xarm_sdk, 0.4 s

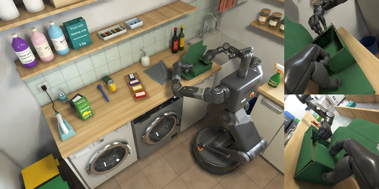R 518 -215 84, 24 51 -82, 20 80 56, 59, tips 15 8 125, 24 82 126, 6 82 125, -10 40 66, -21 39 59. L 527 -5 35, -2 -32 -95, 2 95 -32, 20, tips 15 -6 125, 21 -42 64, 5 -40 64, -9 -37 60, -22 -38 55. Base. Camera -590 1220 1401, 61 -35 -72, -56 -82 -8
right.set_servo_cartesian([517.6, -215.2, 84.3, 145.9, 5.3, 162.4])
right.set_gripper_position(522)
right.move_thumb(15.2, 8.1, 124.5)
right.move_index(23.9, 82.2, 125.8)
right.move_middle(6.3, 82.0, 125.1)
right.move_ring(-9.8, 39.7, 66.0)
right.move_little(-21.5, 39.4, 59.5)
left.set_servo_cartesian([526.6, -4.6, 35.2, -161.2, -0.8, 178.8])
left.set_gripper_position(178)
left.move_thumb(15.1, -6.1, 124.5)
left.move_index(20.9, -42.4, 63.7)
left.move_middle(5.0, -40.1, 63.5)
left.move_ring(-9.3, -37.0, 59.6)
left.move_little(-22.0, -37.9, 54.8)
base.move(0.0, 0.0, 0.0)

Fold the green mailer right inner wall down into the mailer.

right.set_servo_cartesian([519.9, -204.0, 72.1, 159.1, 5.3, 173.4])
right.set_gripper_position(324)
right.move_thumb(15.1, 18.2, 124.1)
right.move_index(22.9, 78.0, 124.8)
right.move_middle(6.3, 77.7, 124.1)
right.move_ring(-9.8, 40.2, 62.4)
right.move_little(-21.1, 39.9, 55.9)
left.set_servo_cartesian([526.6, -3.5, 27.2, -161.6, -1.8, 178.9])
left.set_gripper_position(181)
left.move_thumb(14.8, -5.7, 124.5)
left.move_index(20.9, -42.4, 62.7)
left.move_middle(5.0, -39.2, 64.5)
left.move_ring(-9.2, -36.9, 60.0)
left.move_little(-21.8, -37.9, 54.8)
